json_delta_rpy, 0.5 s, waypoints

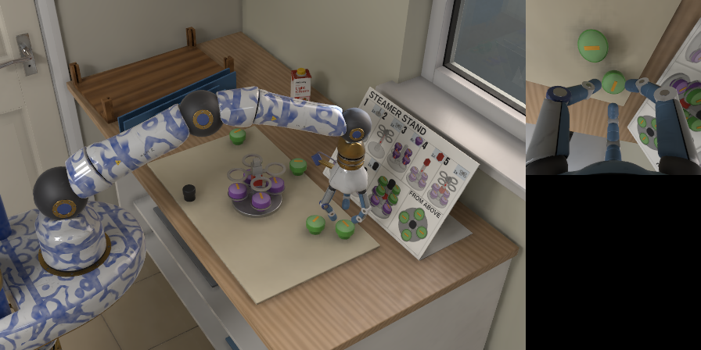R 632 -253 80, -1 0 -100, 97 -24 -1, 40, tips 0 -29 147, 24 14 146, -25 14 146. Camera -224 -1160 1192, 44 64 -63, 82 -57 0

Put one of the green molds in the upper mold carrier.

{"arm": {"position": {"x": 2.1, "y": -2.5, "z": -5.3}, "rotation": {"roll": -0.2, "pitch": -0.2, "yaw": -0.1}, "grip": 0.29, "index": {"index_x": 0.1, "index_y": 0.0, "index_z": -0.1}, "middle": {"middle_x": -0.1, "middle_y": 0.0, "middle_z": -0.1}}}
